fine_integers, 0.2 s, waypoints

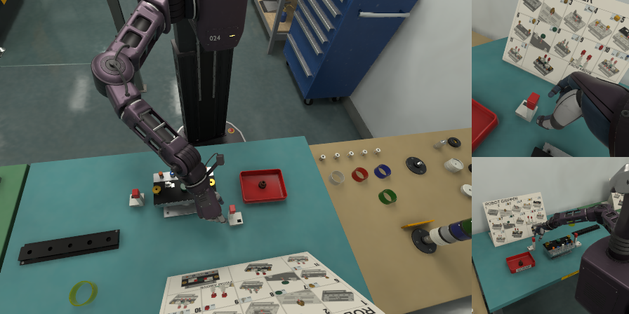R 643 -181 90, 6 42 -91, 99 -15 -1, 26, tips 12 13 104, 13 66 106, 6 37 62, -8 34 56, -18 33 50. Base. Camera 831 -291 749, -45 28 -85, 37 92 10
64311,-18145,9040,-21392,-18296,-4695,2598,1247,1295,10449,1310,6647,10585,554,3659,6225,-841,3403,5581,-1831,3296,4993,0,0,0

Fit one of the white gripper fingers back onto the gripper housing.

64350,-17901,8828,-21421,-18298,-4730,2629,1261,1303,10450,1308,6642,10587,556,3664,6198,-844,3403,5587,-1816,3297,5003,-2,-7,-3
